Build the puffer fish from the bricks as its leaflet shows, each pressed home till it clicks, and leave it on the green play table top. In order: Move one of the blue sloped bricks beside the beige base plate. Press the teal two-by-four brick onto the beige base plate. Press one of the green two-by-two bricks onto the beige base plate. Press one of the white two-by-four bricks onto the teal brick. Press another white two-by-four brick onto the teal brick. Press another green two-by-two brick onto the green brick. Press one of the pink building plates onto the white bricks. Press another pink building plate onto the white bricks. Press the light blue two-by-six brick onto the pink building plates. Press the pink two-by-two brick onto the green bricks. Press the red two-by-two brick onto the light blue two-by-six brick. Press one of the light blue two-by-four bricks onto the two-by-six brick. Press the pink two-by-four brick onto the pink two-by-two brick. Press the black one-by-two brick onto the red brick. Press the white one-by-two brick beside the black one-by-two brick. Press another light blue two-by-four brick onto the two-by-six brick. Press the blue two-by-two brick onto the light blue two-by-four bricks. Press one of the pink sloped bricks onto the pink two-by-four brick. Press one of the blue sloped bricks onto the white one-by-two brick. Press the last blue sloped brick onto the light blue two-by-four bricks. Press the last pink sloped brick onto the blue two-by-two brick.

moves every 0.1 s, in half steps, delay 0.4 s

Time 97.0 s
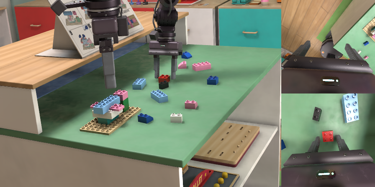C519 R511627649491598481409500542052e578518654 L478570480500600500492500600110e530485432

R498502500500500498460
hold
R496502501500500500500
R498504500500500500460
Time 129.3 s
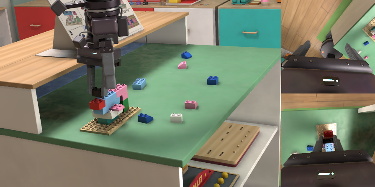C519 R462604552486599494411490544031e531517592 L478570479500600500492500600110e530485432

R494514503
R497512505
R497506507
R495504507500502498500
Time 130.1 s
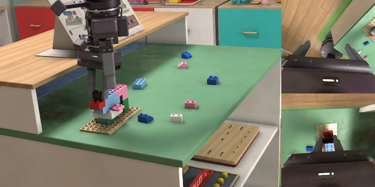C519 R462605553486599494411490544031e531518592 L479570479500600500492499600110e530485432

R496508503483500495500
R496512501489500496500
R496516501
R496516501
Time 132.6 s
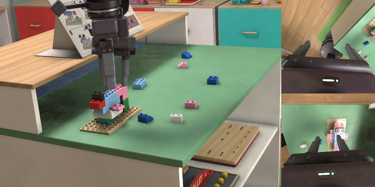C519 R479600554493599488407499538052e535513611 L478570479500600501492499600110e530485432

R584552509509490494500e509518517
R568546505508490497500
R551542504506492497500
R529532503
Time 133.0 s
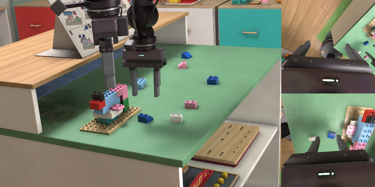C519 R500610555497600495404499529052e538517617 L478570479500600501492499600110e530485432

R511522502
R502512502
hold
hold
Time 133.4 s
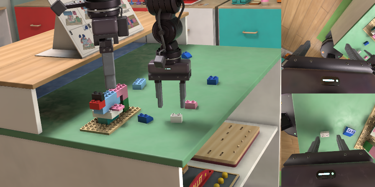C519 R514619556500600500403500523052e538521618 L479570479500600500492499600110e530485432

hold
R498520502
R498536502
R498534502
R496524503500502500500
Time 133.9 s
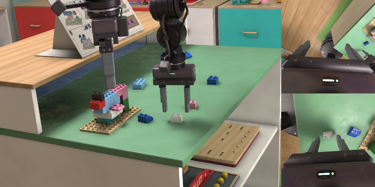C519 R515621556500600500403500523052e538522618 L478570479500600500492500600110e530485432

hold
hold
R498504502500500500460
R498504502500500500460
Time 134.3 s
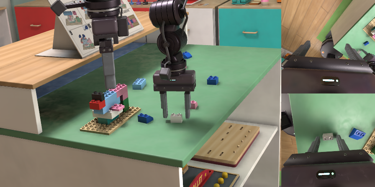C519 R515626556500600500403500523052e538525617 L478570479500600500492500600110e530485432

R498504500500500500460
hold
R498502502500500498460
R498502502500500498469
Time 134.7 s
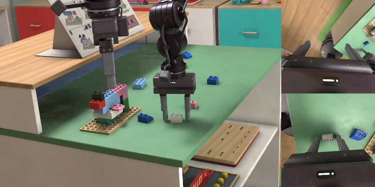C519 R515627556500600500403500524052e538526617 L479570479500600500492500600110e530485432

hold
R498494500
R494482501
R478466504498502502500
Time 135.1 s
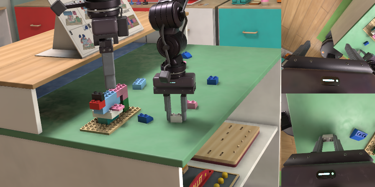C519 R515627556501600500403501524031e538526617 L478570479500600500492499600110e530485432

R458456505499504504500e499468506
R434452505499508504500e495466497
R415452504497510505500e492468489
R404454506497512507500e492472485
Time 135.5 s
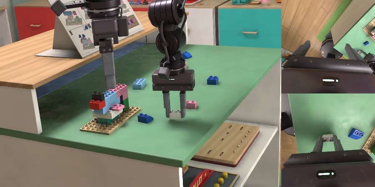C519 R513622556500600500403500524031e538523618 L478570479500600500492499600110e530485432

R400456506497514509500e489472480
R396456507497514509500
R398460507495512509500
R406470505495512507500
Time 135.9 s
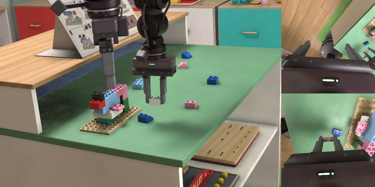C519 R496611557495600498405496531031e536517615 L479570479500600500492500600110e530485432

R418482505497510507500
R440500504499508506500
R462516504
R480522503498502502500
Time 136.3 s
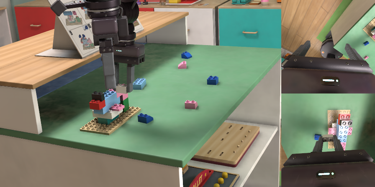C519 R472601558489599496410492542031e533513606 L478570479500600500492500600110e530485432

R490520502
R496514503
hold
hold
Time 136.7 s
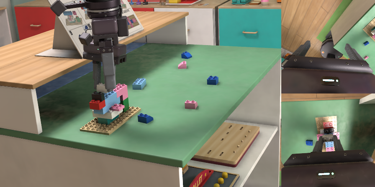C519 R465603559487599496411490545031e532515600 L478570479500600500492500600110e530485432

hold
R498510502
R498514502500502498500
R496510501
R493506497
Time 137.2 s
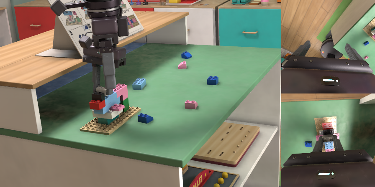C519 R465604559486599495411490545031e532516600 L478570479500600500492499600110e530485432

R492504501502500498500
R493504505501500496500
R492506503503500493500
R494508501504500489500
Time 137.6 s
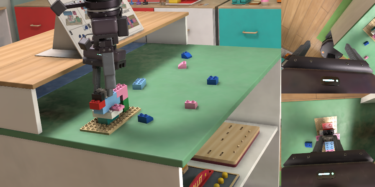C519 R465606558487599495411490546031e532517599 L478570479500600500492500600110e530485432

R496510501506500485500
R496510501505500483500e499502429
R496512501e497500458
R496516501e499498494
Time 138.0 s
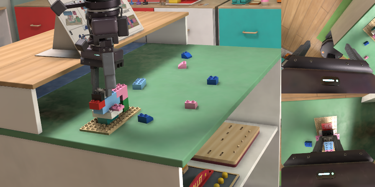C519 R464606559492600498411494545031e531517592 L479570479500600500492500600110e530485432

R496516501500500498500e499496508 Le507502493
hold
hold
hold
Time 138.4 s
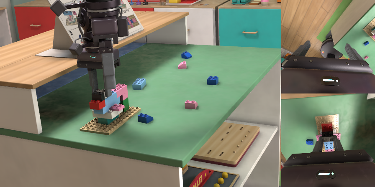C519 R464606559499600500411499545031e531518581 L478570479500600501492499600110e530484432

R496508501500500498510
R496506501500500498509
hold
hold
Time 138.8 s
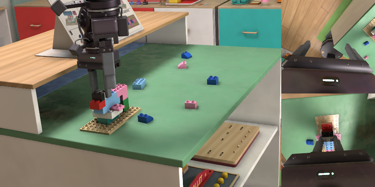C519 R464607559500600500411500545031e531519580 L479570479500600500492500600110e530485432

hold
R494502503
R492492503
R492480503
R495466505
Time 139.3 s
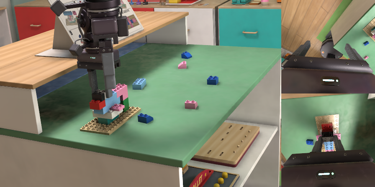C519 R464607558500600500411500545040e531519580 L478570479500600500492500600110e530485432

R498454512502498500512
R503460530504498499500e502446548
R508476551506496497500e505448554
R518502576507494495500e509462565
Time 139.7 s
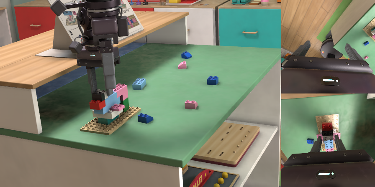C519 R464603559500600500411500545040e530515582 L478570479500600500492499600110e530485432

R523522591510494496500e510482575
R527530601512494496500e512492573
R527534603512494496500e515492568
R527536603512492496500
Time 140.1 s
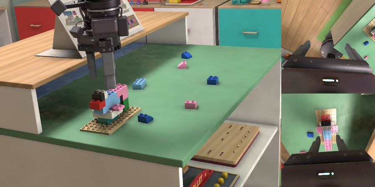C519 R467595567501600504410499543052e531507592 L479570479500600501492499600110e530485432

R527532601511492494500
R527534601513494494500
R527536603513494494500
R527534603511492494500
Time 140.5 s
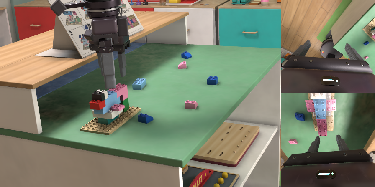C519 R473601589503599513408498538052e534506607 L478570479500600500492500600110e530485432

R527534601512492496500
R526536599512494496500
R525536593511494494500
R519536578509496494500
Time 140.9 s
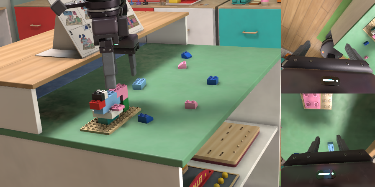C519 R480608612507597522406499533052e537508616 L478570479500600500492499600110e530485432

R513534557506496497500e517520530
R507528533504498499500e514516526
R501520516502500500500e507510515
R497512505e504500510
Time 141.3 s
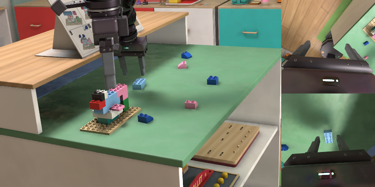C519 R487616635509595531404500528052e540512622 L479570480500600500492500600110e530485432

Re506496511
hold
hold
R498520500
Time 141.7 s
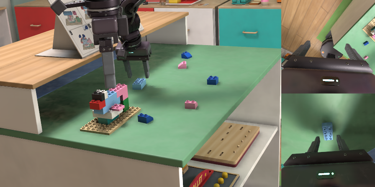C519 R488620640509594533404500527052e541516624 L479570480500600500492500600110e530485432

R498536500
R496534501
R496522501500500500460
R498514500500500500460
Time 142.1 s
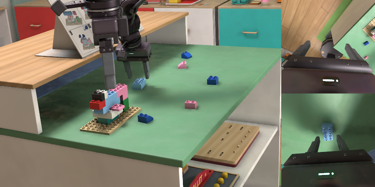C519 R488620640509594533404500527052e541517624 L479570479500600500492500600110e530485432

R496508503500500500460
hold
R496504501
R496504501500500500460
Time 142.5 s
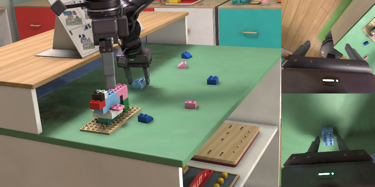C519 R489626639509594533404500527052e541521623 L478570479500600500492500600110e530485432

R496504501500500500469
hold
R498502500
R498494500
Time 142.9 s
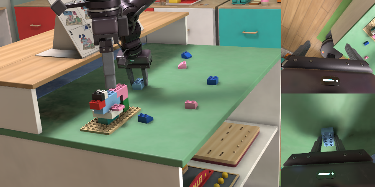C519 R488626639509594533404500527031e541521622 L478570479500600500492500600110e530485432

R496482499500496498500
R492472487495484497500
R490468473491470493500
R485466458484452490500
R483470444480436489500
